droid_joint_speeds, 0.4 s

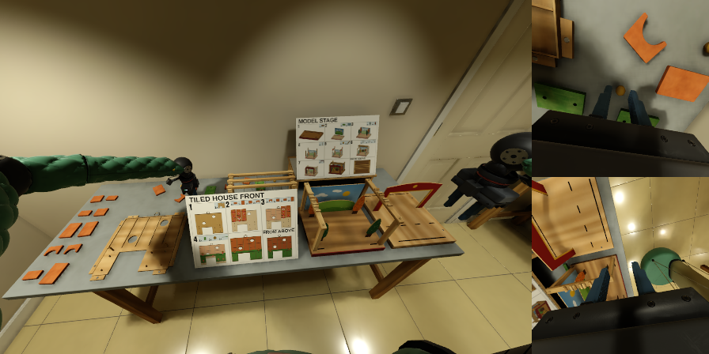R joints 87 107 -87 129 -90 89 112, 435 -622 292, 0 0 -100, -100 0 0, 40. L joints 87 43 -117 83 -89 61 -49, 847 322 5, 0 0 -100, 100 0 0, 30. Torso joints 757. Base. Camera 145 -11 721, 75 -7 -65, -9 -100 0

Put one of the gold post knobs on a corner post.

[0.00, 0.00, 0.00, 0.00, 0.00, 0.00, 0.00, 0.64, -0.03, -0.01, 0.00, -0.03, -0.01, -0.02, -0.01, 0.73, 0.000, 0.000, 0.000, 0.000]
